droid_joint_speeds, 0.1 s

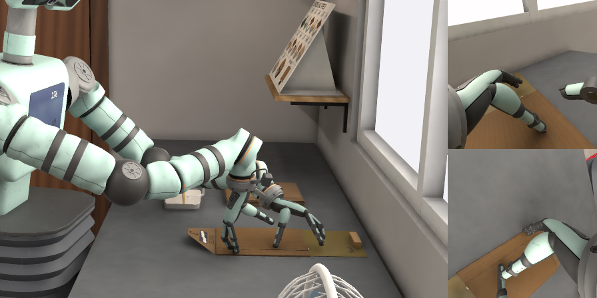R joints 72 6 -41 58 91 -118 -114, 566 51 47, 52 35 -78, -73 -28 -62, 81, tips 13 -10 103, 18 89 104, 3 92 105. L joints 44 21 -21 72 47 -49 53, 666 102 21, 19 -55 -81, -98 -11 -16, 81, tips 15 14 102, 18 -89 104, 3 -89 106. Torso joints 225. Base. Camera 751 -1492 606, -16 96 -23, 99 17 3

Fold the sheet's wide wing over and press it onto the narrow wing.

[-0.12, 0.38, -0.46, 1.27, 0.35, -0.48, 1.52, 0.00, 0.000, 0.000, 0.000, 0.000, 0.000, 0.000, 0.000, 0.000, 0.000, 0.42, -0.05, -0.06, -0.87, 0.28, 0.57, -0.57, 0.07, 0.000, 0.000, 0.000, 0.000, 0.000, 0.000, 0.000, 0.000, 0.000, 0.002, 0.000, 0.000, 0.00]
